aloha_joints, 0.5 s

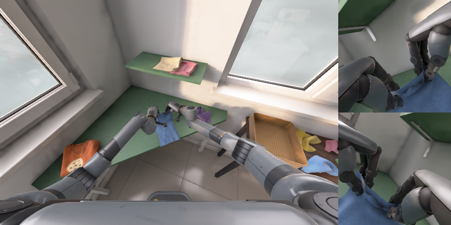R joints 38 23 -59 53 -30 10 89, 674 15 879, 25 43 -87, 74 50 46, 0, tips 16 37 125, 24 51 125, 6 50 125, -13 48 121. L joints 16 23 -30 89 160 38 -117, 645 86 880, 49 -11 -87, -87 -10 -48, 0, tips 16 -36 124, 24 -50 125, 6 -52 126, -13 -48 121. Torso joints 772. Base. Head 0 50. Camera 127 0 1522, 64 0 -77, 0 -100 0
[0.283, 0.396, -0.520, 1.545, 2.798, 0.664, -2.050, 0.00, 0.016, -0.036, 0.124, 0.024, -0.050, 0.125, 0.006, -0.052, 0.126, -0.013, -0.048, 0.121, 0.663, 0.400, -1.026, 0.919, -0.527, 0.169, 1.551, 0.00, 0.016, 0.037, 0.125, 0.024, 0.051, 0.125, 0.006, 0.050, 0.125, -0.013, 0.048, 0.121, 0.772, 0.000, 0.000, 0.000, 0.001, 0.881]

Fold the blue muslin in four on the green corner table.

[0.173, 0.395, -0.543, 1.712, 2.705, 0.729, -2.024, 0.00, 0.020, -0.068, 0.110, 0.022, -0.031, 0.116, 0.006, -0.041, 0.120, -0.013, -0.048, 0.121, 0.535, 0.526, -1.002, 1.182, -0.572, 0.085, 1.556, 0.00, 0.021, 0.070, 0.110, 0.022, 0.031, 0.116, 0.006, 0.039, 0.120, -0.013, 0.049, 0.121, 0.772, 0.000, 0.000, 0.000, 0.001, 0.881]
